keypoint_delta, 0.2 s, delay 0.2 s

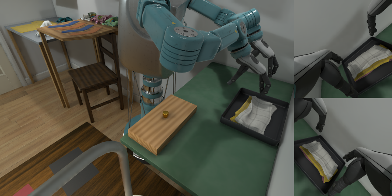R 384 373 565, -2 100 2, 86 3 -52, 96, tips 15 -12 123, 21 104 125, 4 106 126. L 490 374 699, -2 100 2, -81 -3 58, 96, tips 15 12 123, 21 -105 124, 4 -106 125. Base. Camera 552, 0 60 80, 100 1 0

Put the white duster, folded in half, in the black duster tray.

R495476503498498503496501500t500500501i500502499m500500500 L494476504498496505496501503t500500500i500500500m500500500
